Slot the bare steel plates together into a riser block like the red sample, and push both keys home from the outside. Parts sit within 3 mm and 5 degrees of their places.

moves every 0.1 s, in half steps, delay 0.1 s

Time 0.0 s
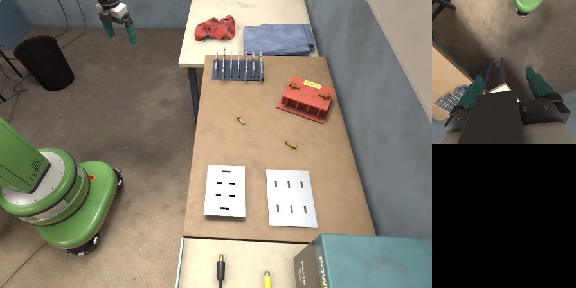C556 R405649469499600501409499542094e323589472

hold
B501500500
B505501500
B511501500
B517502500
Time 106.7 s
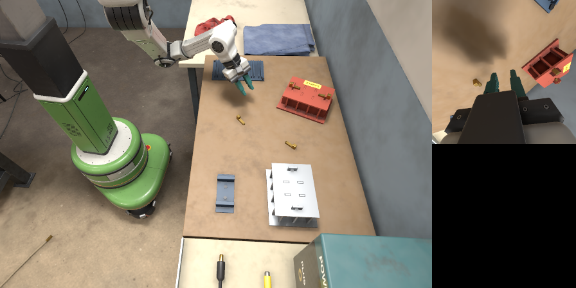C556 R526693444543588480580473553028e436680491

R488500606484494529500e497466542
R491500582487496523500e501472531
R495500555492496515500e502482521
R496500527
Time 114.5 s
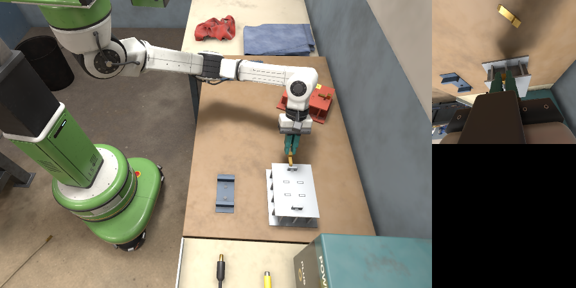C556 R556689364498591460600500496011e488652431

hold
R503502496
R501502493500500500500
R499502485
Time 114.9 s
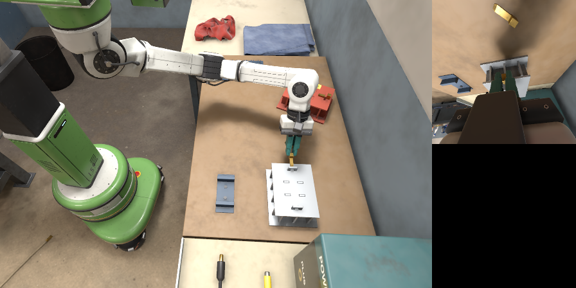C556 R557690363498591458600500494011e489652430

R499502480
R497502477
R497502472503500501500
R498504470504500500500
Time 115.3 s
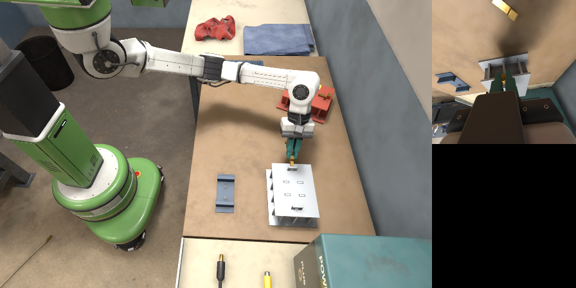C556 R557690360498591458600500494011e489652428

R499504471504500500500
R497504477504500500500
R497504481
R498504488503500501500
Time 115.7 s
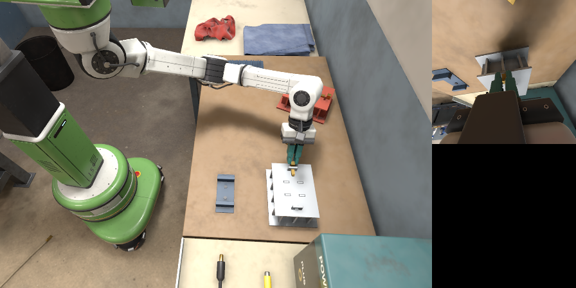C556 R556690354498592460600500494011e492652425

hold
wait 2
R500500500
hold
hold
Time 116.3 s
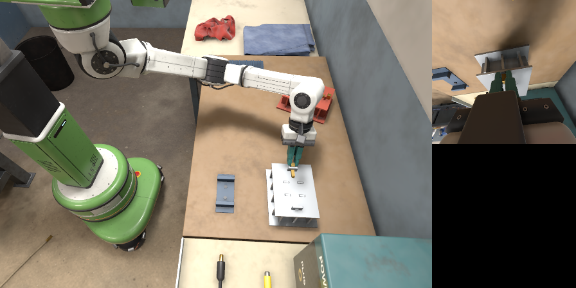C556 R556690353497592461600500494011e492651424

hold
R500500500
hold
hold
hold
R500500500500500500517
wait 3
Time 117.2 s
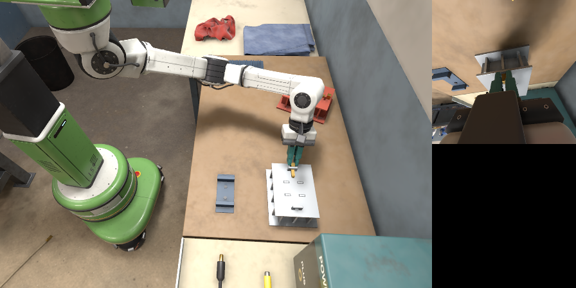C556 R556690354497592461600501494015e492651424

hold
hold
R498494501
R499480507
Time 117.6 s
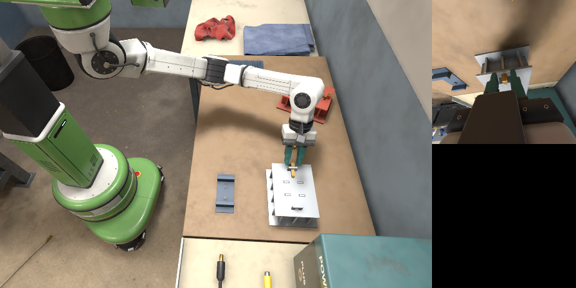C556 R556690354497592461600500494028e492651424

R502470512501504497500
R505470518504522491500
R507478521507542483500
R510490524509554477500
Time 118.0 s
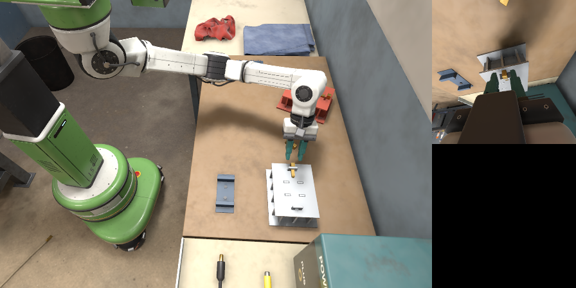C556 R557685356498593463599496484028e493649426

R511500526510556477500
R511506526510558477500e504478516
R510506524509558475500
R510506524509558475500
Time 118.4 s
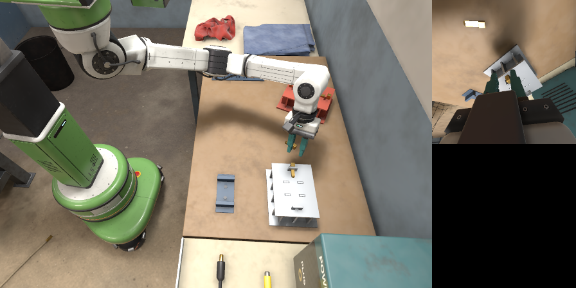C556 R559685362500595470582483445028e494645428

R510506524509558475500
R510508524510558477500
R512506523510558477500
R514506522509558475500e494488519
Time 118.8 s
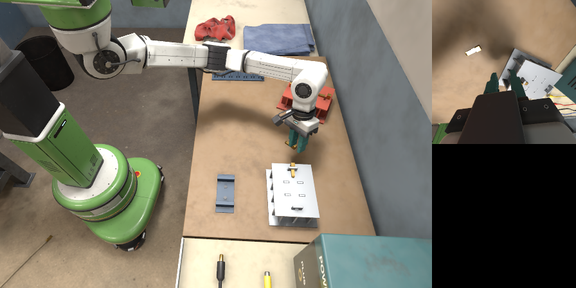C556 R562686367506597476548476416028e494643431

R512506523509558475500e491488523
R512506523509558475500e491492521
R511506521509558475500e490496519
R512506523510558477500e488496520
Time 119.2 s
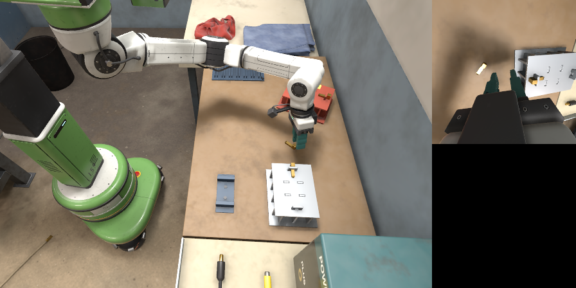C556 R564688371514597478504477403028e492641435

R512508523510558477500e488498520
R512512523509558475500e484502522
R511520521509558475500
R512536519510554477500
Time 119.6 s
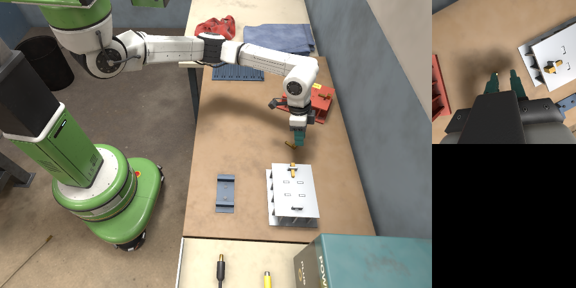C556 R567690376522595477460487409028e489640439

R511552517509550479500
R506556512506536486500
R502552508503520492500
R501540502500508496500
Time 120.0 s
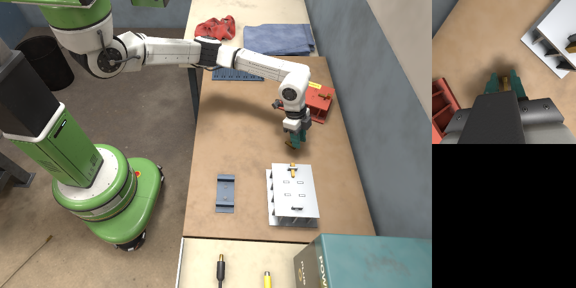C556 R569701379526593475433498425028e486645441

R501530502501504497500
R500522500
R500518500
R500510500
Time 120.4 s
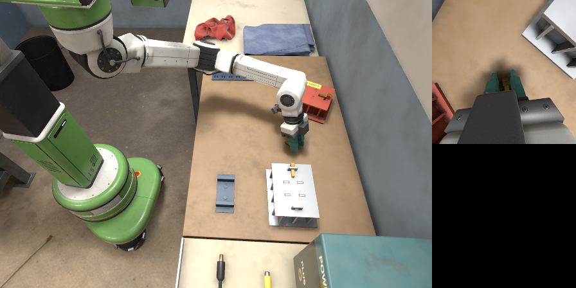C556 R569707379527593474431500427028e484649440

hold
hold
R500500500500500500472
hold
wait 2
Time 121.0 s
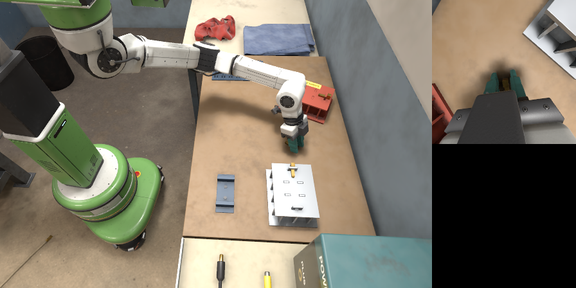C556 R569708380527593474431500427028e484649439

hold
hold
hold
R497484499e502488508
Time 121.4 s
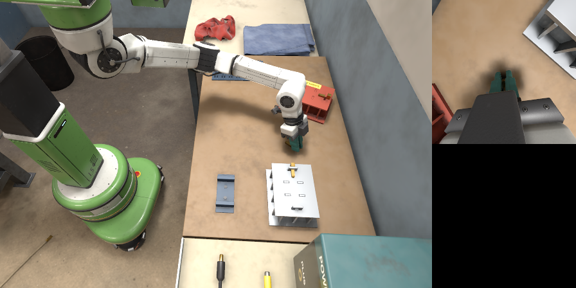C556 R569708380527593474431500427011e484649439

R497462499e506478512
R497430490500504500500e513466511
R495406473500508500500e522456507
R489408440500518500500e533456490
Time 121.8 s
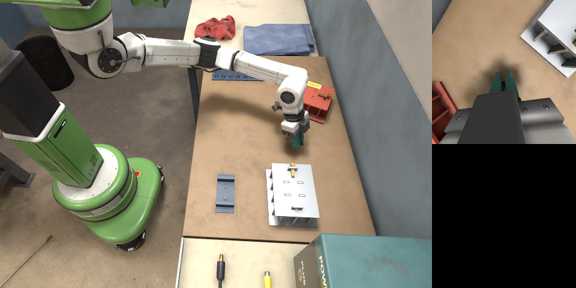C556 R569701379527593474431500428011e485645441

R482430405500530500500e544462468
R478450381503538501500
R474458373503540501500
R474462373500540500500
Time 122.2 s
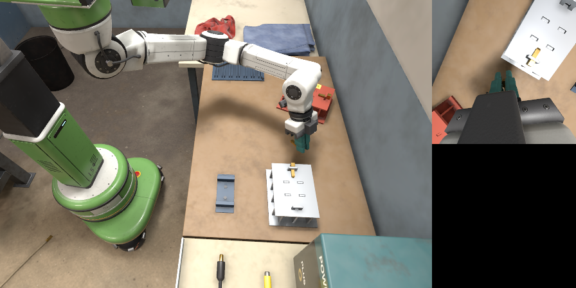C556 R565685361521593470418500443011e494637436

R474462373500538500500e546478424
R476462373500538500500e547468417
R476460372502540499500
R475460375502540499500
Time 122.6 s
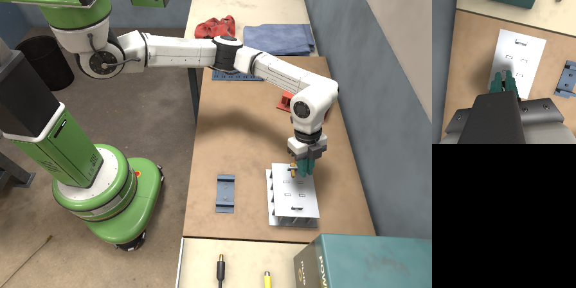C556 R560677334512593466405500468011e504632419

R473462374500540500500
R476486386500536500500e522482400
R480524402500530500500e512496410
R489560436500520500500
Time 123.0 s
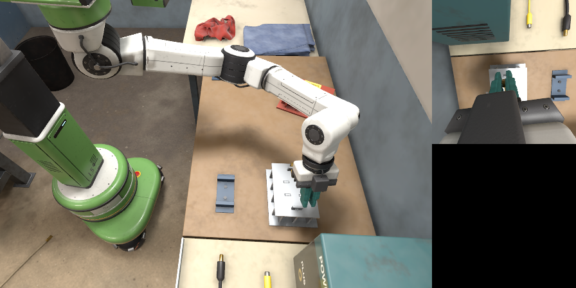C556 R555671309502594465400500496011e510627398

R494582471
R498578496
R499556503
R501528502
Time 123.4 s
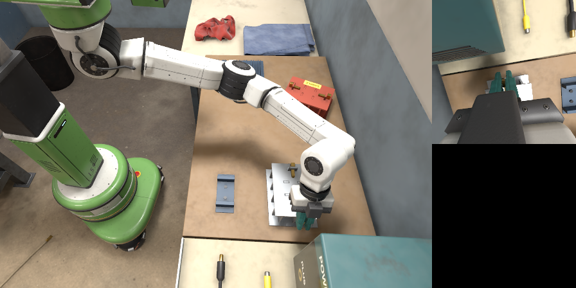C556 R553685300498594465400500505011e509633390

R501512502
hold
hold
hold
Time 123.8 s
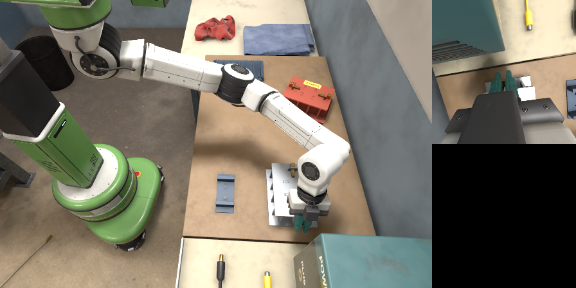C556 R553689300499594465400500505011e508635389

hold
hold
R500496500
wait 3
R498506501502502499500
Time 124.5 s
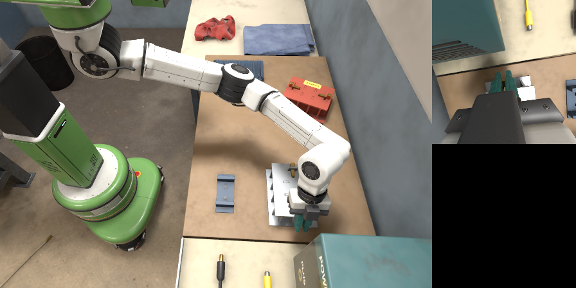C556 R553689300499594465400500505011e508635389

R498510505
R498508510
R501502515
R501500520
